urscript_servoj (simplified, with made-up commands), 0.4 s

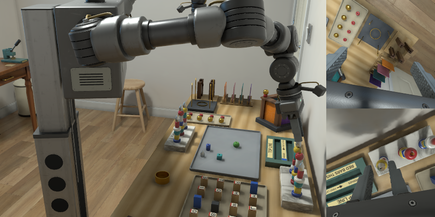R joints 102 23 -117 81 -69 -4 -1, 655 -269 154, 27 -16 -95, -52 -86 0, 27. L joints -32 135 40 116 -70 32 149, 447 380 334, 0 0 -100, 0 100 0, 110. Torso joints 748. Camera 200 -1146 592, 6 93 -36, 100 -6 0
right: servoj([1.7880, 0.4040, -2.0416, 1.4147, -1.2117, -0.0618, -0.0170])
right: rq_move(193)
left: servoj([-0.5646, 2.3633, 0.6930, 2.0222, -1.2200, 0.5544, 2.6057])
left: rq_move(0)
set_torso([0.748])

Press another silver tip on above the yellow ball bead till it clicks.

right: servoj([1.7954, 0.3373, -2.0648, 1.2081, -1.2689, 0.1770, 0.1181])
left: servoj([-0.5645, 2.3623, 0.6925, 2.0223, -1.2201, 0.5542, 2.6048])
